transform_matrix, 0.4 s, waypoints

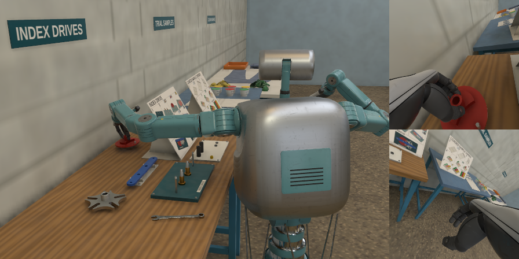R 490 -310 146, 0 0 -100, 95 31 0, 34, tips 15 23 125, 24 72 126, 7 72 126. L 577 629 61, 16 -30 -94, -87 -49 0, 22, tips 15 -25 124, 24 -61 126, 6 -63 125. Base. Camera -1262 527 632, 95 -12 -29, -14 -99 -2
right matrix: -0.308 0.951 -0.001 0.490 0.951 0.308 -0.005 -0.310 -0.004 -0.003 -1.000 0.146; gripper: 0.034; thumb: 0.015 0.023 0.125; index: 0.024 0.072 0.126; middle: 0.007 0.072 0.126
left matrix: 0.457 -0.874 0.165 0.577 -0.821 -0.486 -0.300 0.629 0.342 0.002 -0.940 0.061; gripper: 0.022; thumb: 0.015 -0.025 0.124; index: 0.024 -0.061 0.126; middle: 0.006 -0.063 0.125
base: 0.000 0.000 0.000

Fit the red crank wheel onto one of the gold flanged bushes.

right thumb: 0.015 0.022 0.125
left matrix: 0.385 -0.912 0.139 0.485 -0.858 -0.409 -0.311 0.656 0.341 0.000 -0.940 0.088; gripper: 0.007; thumb: 0.018 -0.046 0.118; index: 0.022 -0.050 0.122; middle: 0.006 -0.054 0.121
